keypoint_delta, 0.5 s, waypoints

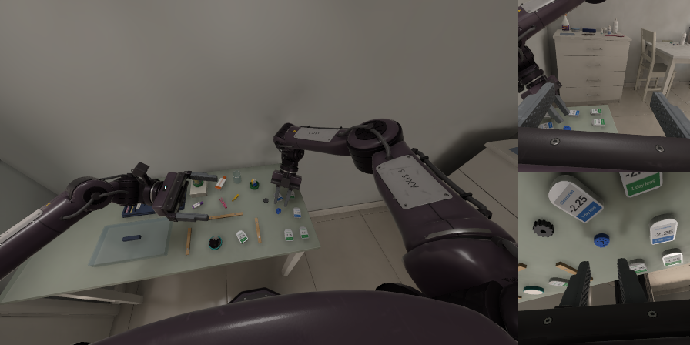R 90 611 356, -19 80 -57, 95 1 -30, 31. L -134 395 248, 100 7 -4, -4 2 -100, 110. Base. Head -9 50. Camera 667, 0 77 64, 100 0 0

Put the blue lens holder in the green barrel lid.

R499505508498493491498491489 L500500499 B500500500
